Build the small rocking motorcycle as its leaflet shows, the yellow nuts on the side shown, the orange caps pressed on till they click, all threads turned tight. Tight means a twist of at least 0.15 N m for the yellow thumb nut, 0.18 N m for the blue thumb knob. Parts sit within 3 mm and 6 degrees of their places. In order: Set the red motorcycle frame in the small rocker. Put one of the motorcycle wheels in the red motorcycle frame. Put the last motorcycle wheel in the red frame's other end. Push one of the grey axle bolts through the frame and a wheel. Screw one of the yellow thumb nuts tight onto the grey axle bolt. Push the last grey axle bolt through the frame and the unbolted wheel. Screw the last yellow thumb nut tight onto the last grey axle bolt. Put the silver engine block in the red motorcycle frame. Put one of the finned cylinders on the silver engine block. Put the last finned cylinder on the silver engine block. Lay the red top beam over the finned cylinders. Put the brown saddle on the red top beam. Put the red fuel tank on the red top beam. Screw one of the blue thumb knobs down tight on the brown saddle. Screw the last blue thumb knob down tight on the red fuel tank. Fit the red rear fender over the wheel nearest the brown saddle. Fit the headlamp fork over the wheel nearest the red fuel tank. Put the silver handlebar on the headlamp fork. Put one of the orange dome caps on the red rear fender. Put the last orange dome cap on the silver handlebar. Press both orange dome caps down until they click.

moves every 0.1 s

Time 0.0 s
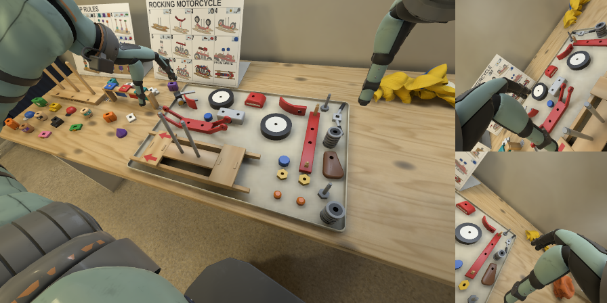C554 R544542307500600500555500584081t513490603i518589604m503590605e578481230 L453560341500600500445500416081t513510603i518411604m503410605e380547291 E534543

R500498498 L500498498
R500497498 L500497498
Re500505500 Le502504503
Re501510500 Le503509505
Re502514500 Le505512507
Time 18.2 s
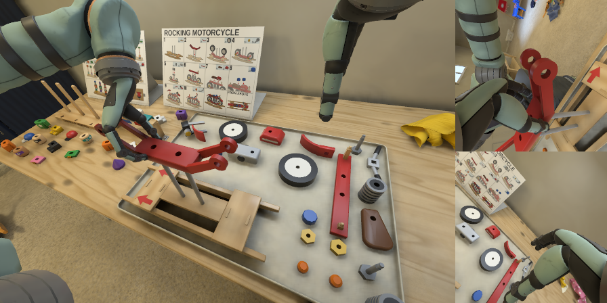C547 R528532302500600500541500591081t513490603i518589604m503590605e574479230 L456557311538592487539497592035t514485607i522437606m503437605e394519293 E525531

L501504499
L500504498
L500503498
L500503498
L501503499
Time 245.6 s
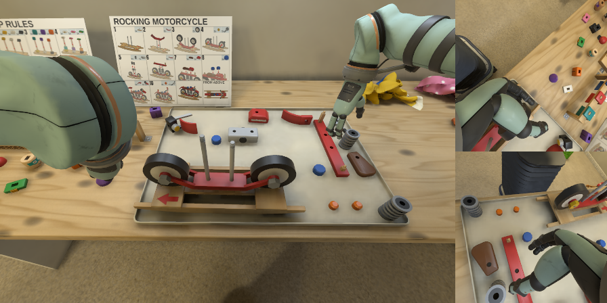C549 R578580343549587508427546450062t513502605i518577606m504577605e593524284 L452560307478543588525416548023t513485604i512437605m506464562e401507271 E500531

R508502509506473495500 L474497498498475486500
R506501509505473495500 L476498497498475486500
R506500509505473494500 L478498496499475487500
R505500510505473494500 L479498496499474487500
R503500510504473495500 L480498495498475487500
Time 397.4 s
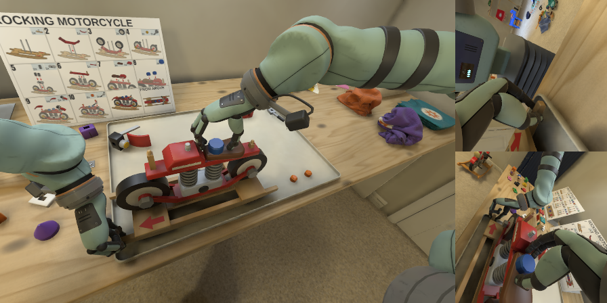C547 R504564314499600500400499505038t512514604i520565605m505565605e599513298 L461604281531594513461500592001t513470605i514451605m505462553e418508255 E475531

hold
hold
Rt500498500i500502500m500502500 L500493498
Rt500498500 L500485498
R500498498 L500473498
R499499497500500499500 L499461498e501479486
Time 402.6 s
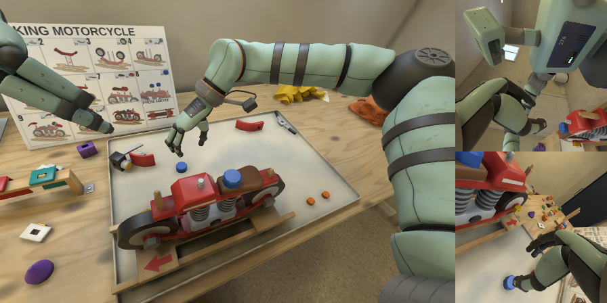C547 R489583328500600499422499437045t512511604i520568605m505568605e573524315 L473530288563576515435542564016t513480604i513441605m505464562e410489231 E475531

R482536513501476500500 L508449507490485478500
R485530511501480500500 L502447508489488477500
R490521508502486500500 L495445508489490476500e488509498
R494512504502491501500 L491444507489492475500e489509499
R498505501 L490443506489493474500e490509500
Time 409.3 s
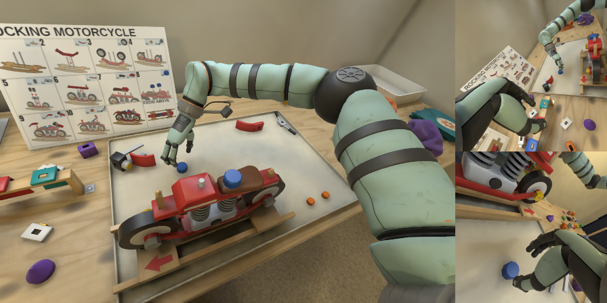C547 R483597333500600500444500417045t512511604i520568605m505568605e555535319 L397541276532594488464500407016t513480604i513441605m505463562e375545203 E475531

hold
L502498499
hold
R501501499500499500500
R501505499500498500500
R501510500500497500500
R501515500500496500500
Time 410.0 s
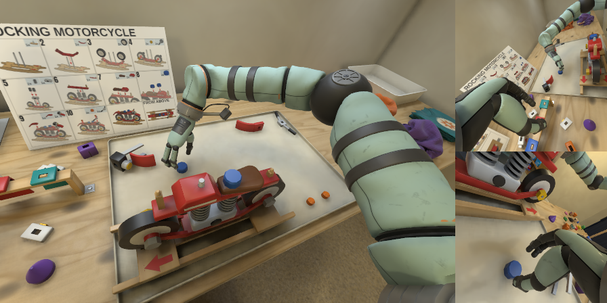C547 R483599333500600500446500416045t512511604i520568605m505568605e554536320 L397541277532594488464500407016t513480604i513441605m505463562e375545203 E475531

R501517499
R501515499500499500500
R501511500
R501507499
R501503498
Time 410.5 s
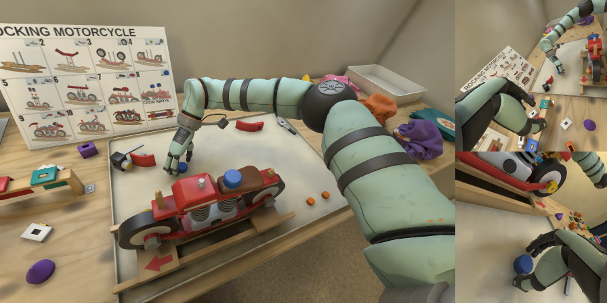C547 R483607333500600500449500414045t512511604i520568605m505568605e552541320 L397541277532594488464500407016t513480604i513441605m505463562e375545203 E475531

hold
hold
hold
Rt501505500i500495500m500496500
hold
Rt500505500i500495500m500496500
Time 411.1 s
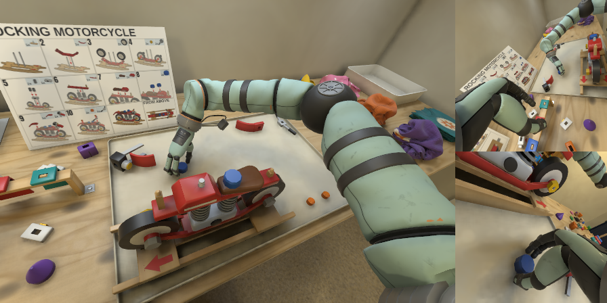C547 R483608333500600500449500414038t513514605i520564605m505565605e552541320 L397541277532594488464500407016t513480604i513441605m505463562e375545203 E475531

Rt500504500i500495500m500496500
Rt500504500i500495500m500496500
Rt500504500i500495500m500496500
Rt500504500i500495500m500496500
Rt500504500i500495500m500496500
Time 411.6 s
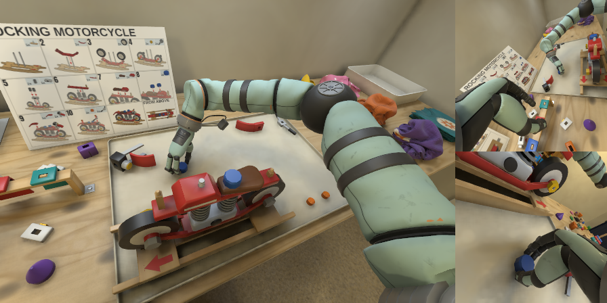C547 R483608333500600500449500414028t513519605i520558605m505559605e552541320 L397541277532594488464500407016t513480604i513441605m505463562e375545203 E475531

Rt500499500i500501500m500496501
Ri500501500m500496501
Rt500505499i499497499m501500500
Rt501511498i499494499m500499499
Rm500499498
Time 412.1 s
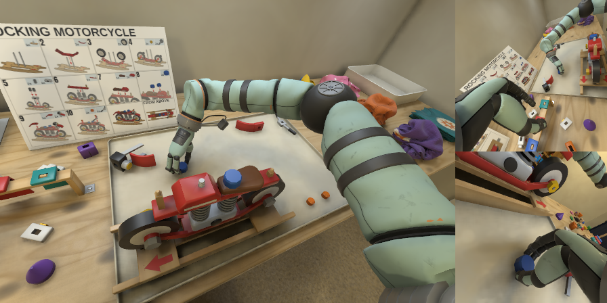C547 R483608333500600500449500414026t513520604i520557605m505558605e552541320 L397541277532594488464500407016t513480604i513441605m505463562e375545203 E475531

Rt501508498
Rt501508499m500497499
Rt501510498i499494499m500496499
hold
Ri499493499
Rm500496499
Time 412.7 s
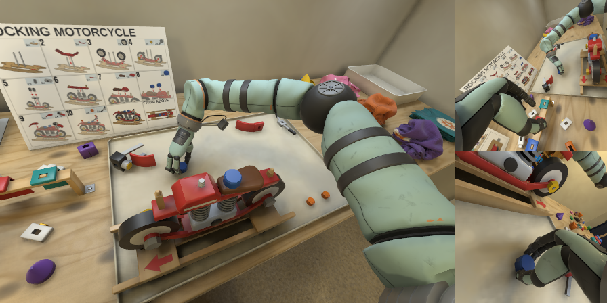C547 R483608333500600500449500414025t513520604i520557606m505558605e552541320 L397541277532594488464500407016t513480604i513441605m505463562e375545203 E475531

R501497499t501511497
R501495500i499493498
R502488500
R502479499m500495498
R501469499t500512498
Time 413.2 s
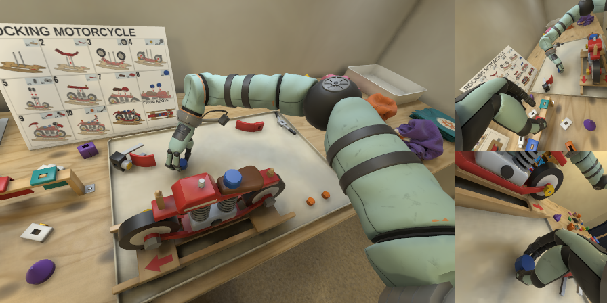C547 R483604333500600500449500414024t513520604i520557606m505558605e553538320 L397541277532594488464500407016t513480604i513441605m505463562e375545203 E475531

R501459499
R501452499
R502447499t501514497i499493498
R502445499i499492498m500495498
R501445499
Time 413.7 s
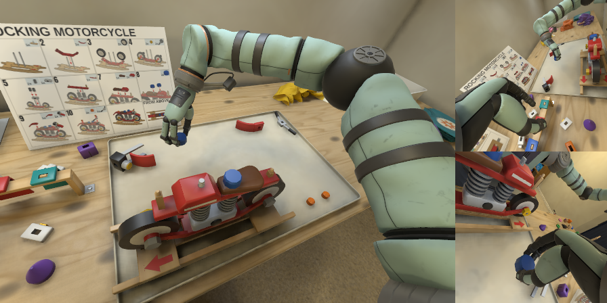C547 R483577333500600500448500414024t512520605i520557606m505558605e555525317 L397541277532594488464500407016t513480604i513441605m505463562e375545203 E475531

R501447499
R501452499
R501462499
R501475499
R501486499
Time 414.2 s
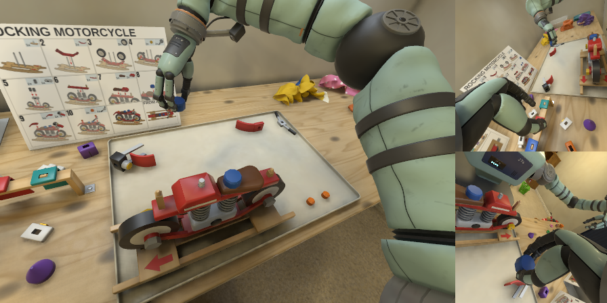C547 R483555333500600500448500414024t512520605i520557606m505558605e552515314 L397541277532594488464500407016t513480604i513441605m505463562e375545203 E475531

R501494499
R502498499
hold
hold
B496500500
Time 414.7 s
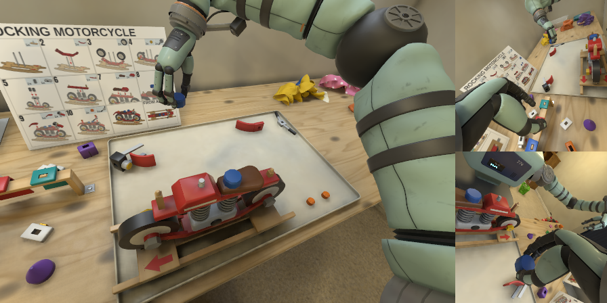C547 R483553333500600500449500414024t512520605i520557606m505558605e552515314 L397541277532594488464500407016t513480604i513441605m505463562e375545203 E475531

B483501501
B469501501
B460501502
B460501502
Rt502514497 B470501501
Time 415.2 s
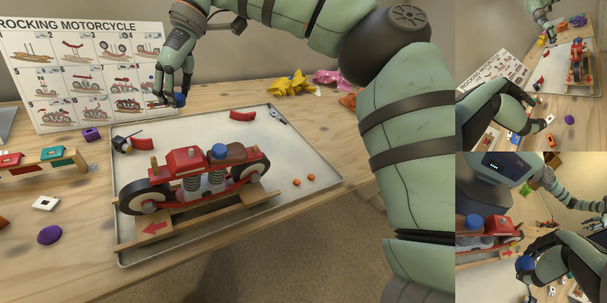C546 R483552333500600501449501414024t512520605i520557606m505558605e552515315 L397541276532594488464501407016t513480604i513441605m505463562e374545204 E475531

B486501501
hold
hold
hold
hold
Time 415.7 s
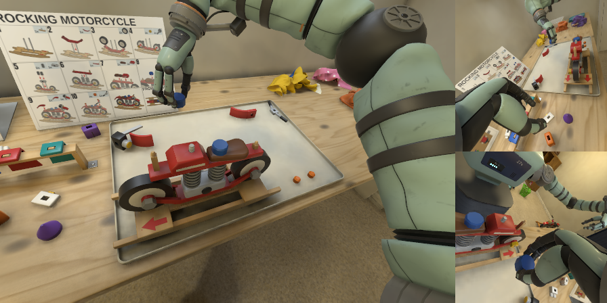C547 R483553333501600500448500414024t513521605i520557606m505558605e552515313 L397541276532594487464500407016t513480604i513441605m505463562e375545202 E475531

hold
hold
hold
hold
hold
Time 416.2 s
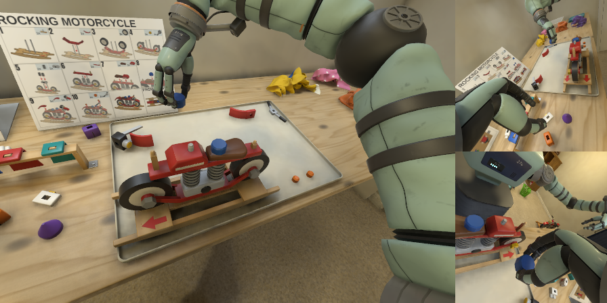C547 R483553333501600500448500414024t513521605i520557606m505558605e552515314 L397541277532594488464500407016t513480604i513441605m505463562e375545203 E475531

L498497500501500504500t500501500
L492496502501499509500
L482495506501498515500
L474494510502497521500
L470493512502497526500
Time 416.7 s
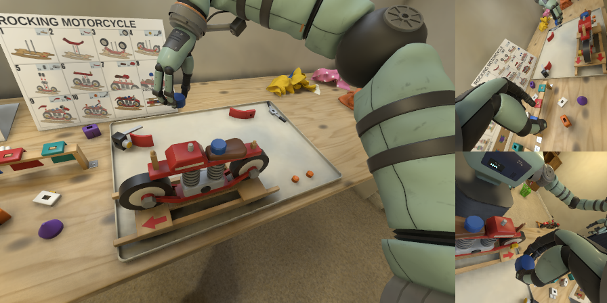C547 R483553333500600500449500414024t513521605i520557606m505558605e552515314 L386540281507599491468493405016t513481604i513441605m505463562e375542206 E475531

L467492513502497529500
L466492513503497530500
L467491512503497530500e504505521
L468487509501497530500
L470483507500497530500
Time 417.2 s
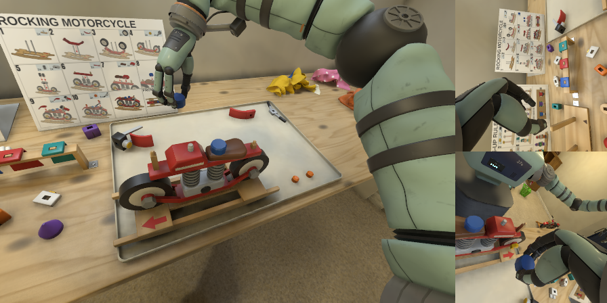C547 R483553333500600500449500414024t513521605i520557606m505558605e552515314 L366535287455589492480481404017t513481604i513441605m505463562e377540215 E475531

L472475504498497530500
L474469501496497530500
L476467499495497530500
L476466498494497530500
L476466497494497530500
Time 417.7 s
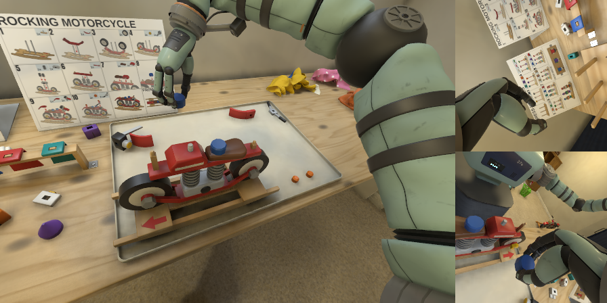C547 R483553333500600500449500414024t513521605i520557606m505558605e552515314 L349518288416551482500467406017t513481604i513441605m505463562e380536223 E475531

R501499499 L477466498494497529500
L482464497494496529500
L489462496492495529500
L497459496491495529500
L503457495490494528500
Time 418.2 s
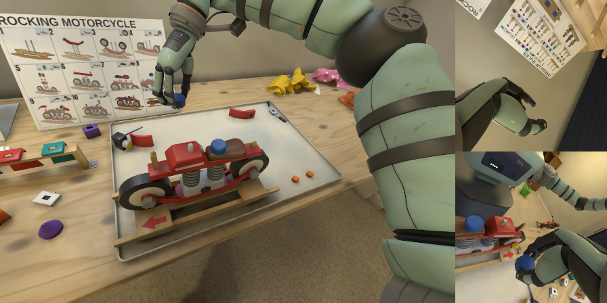C547 R483553333500600500449500414024t513521605i520557606m505558605e552515314 L341496286404499471527460412017t513481604i513441605m505463562e381532225 E475531

L505456494489494528500
L506456494489494527500
L506456494490493527500
L506457494490493527500
L511459495489492527500
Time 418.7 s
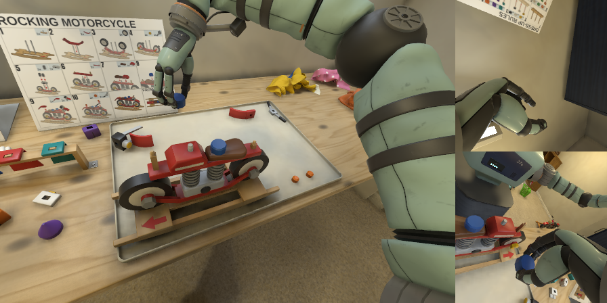C547 R483553333500600500449500414024t513521605i520557606m505558605e552515314 L344471283422448464557465426017t513481604i513441605m505463562e383525224 E475531

L518462497489491527500
L527466499490490527500
L533469501490490526500
L536470501490489526500
L537471501491488526500e505488500
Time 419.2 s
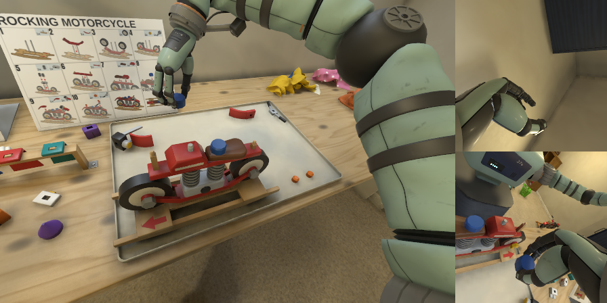C547 R483553333500600500449500414024t513521605i520557606m505558605e552515314 L361452283464413466583488445017t513481604i513441605m505463562e384520224 E475531

L537471501491488526500
L537471500490488526500
L539476501491488525500
L542483503493488525500
L546492505494487526500
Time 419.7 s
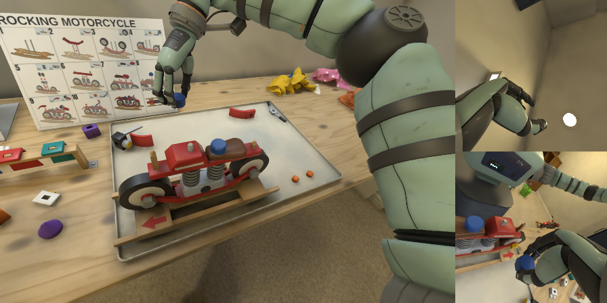C547 R483553333500600500449500414024t513521605i520557606m505558605e552515314 L382440285510403477591519463017t513481604i513441605m505463562e387513223 E475531

L549500507495487527500
R502499498500496500500 L551505507496487527500e504493502
R502498496500492500500 L552506507497487527500e505492502
R503498493500485500500 L552506507497487527500e506491503
R504498491500478500500 L552507507497487526500e507489502
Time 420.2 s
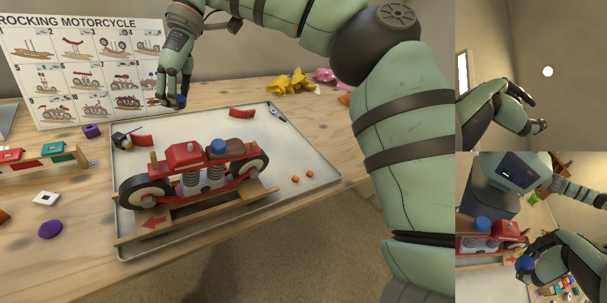C547 R484553332500600500465500406024t513521605i520557606m505558605e549514313 L414444290563423495576563484017t513481604i513441605m505463562e389509222 E475531

R504497490501474500500 L550511506498488526500
R505497489501472500500 L547517505500489527500
R505498488500471499500 L544526504502491527500
R504498488500471499500 L542533504504492526500
R504498489500472500500 L539538504505493526500e506495506
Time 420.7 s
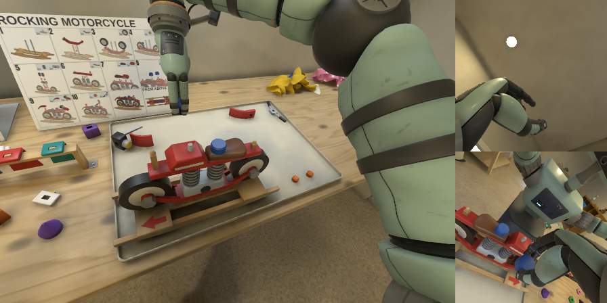C547 R486552326500600500518500402024t513521605i520557606m505558605e540510310 L439459294592461508539592498017t513481604i513441605m505463562e391505222 E475531

R505498489501472500500 L539540503505494527500e507493505
R506497488501471499500 L540540502505494527500e508492505
R506497488500471499500 L540541502506494526500e509491505
R505498488500471500500 L537542501507495526500e510490506
R505498489500471500500 L532544500507497526500e511490507
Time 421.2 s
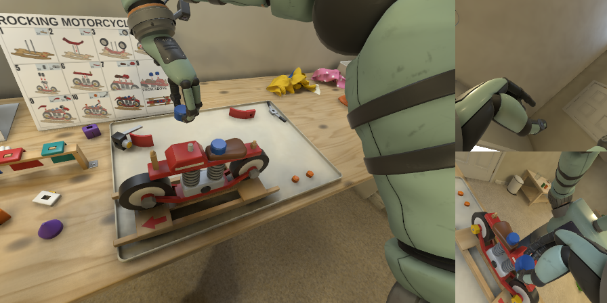C547 R488551322500600501563501422024t513521605i520557606m505558605e534502303 L458482296599502516496599510017t513481604i513441605m505463562e395500224 E475531

R505498489501471500500 L525548497508500525500
R505498489501471500500 L518550494510502525500
R505498489500471500500 L514552492510504525500
R505497489500471500500 L511553491510506524500
R505497489500472499500 L511553491511506524500e504503511
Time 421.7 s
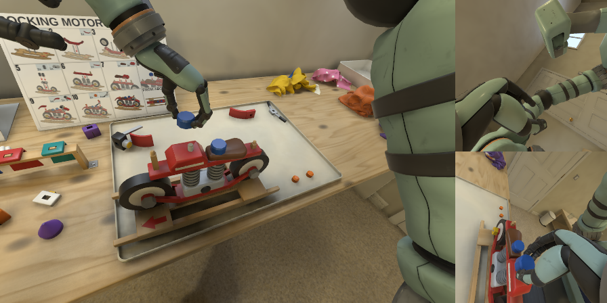C547 R490551316499600502596501474024t513521605i520557606m505558605e535494297 L468516292587546516451581532017t513481604i513441605m505463562e399497227 E475531

R505498490500472499500 L511553491511506524500e503504510
R505497490500471500500 L508553491511507523500
R505497490500472501500 L505551490511509523500e506502512
R505499490500474500500 L499548489511513522500
R504501491500477500500 L492546489510516520500
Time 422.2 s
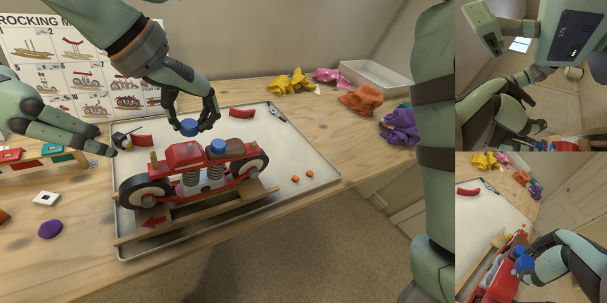C547 R492550311499600501598501522024t513521605i520557606m505558605e539489294 L469543288567572516433550554017t513481604i513441605m505463562e401498232 E475531

R503505494500483500500 L488545488510518519500
R502508496500490500500 L485544488510519519500
R502508497500495500500 L484544488510520519500e513498513
R501506499 L485544487510520518500e515498515
R501502499 L487545488509518517500
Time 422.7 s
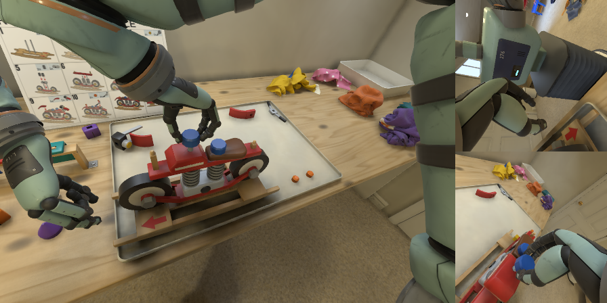C547 R492555309499600501592500540024t513521605i520557606m505558605e542490295 L459573281542590512450512586017t513481604i513441605m505463562e407499239 E475531

L489546490508515515500
R501499499 L493546492505510510500e515506519
L496543496503505505500e520506522
L498531498e515508518
Ri500492498m499495499 L500518499e508508512
